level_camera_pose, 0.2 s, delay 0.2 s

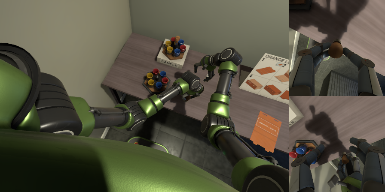R 359 749 466, 1 100 -1, 70 -2 -71, 63, tips 0 -40 145, 12 40 147, -12 39 147. L 288 833 346, -5 100 0, 100 5 4, 27, tips 0 21 145, 12 -23 147, -12 -23 146. Base. Camera 1782, 0 92 39, 100 0 0
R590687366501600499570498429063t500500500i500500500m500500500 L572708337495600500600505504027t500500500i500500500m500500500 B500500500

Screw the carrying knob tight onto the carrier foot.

R590680366502600499570498429063i500501499 L572701336495600500600505504012t500489497i500510497m500509497
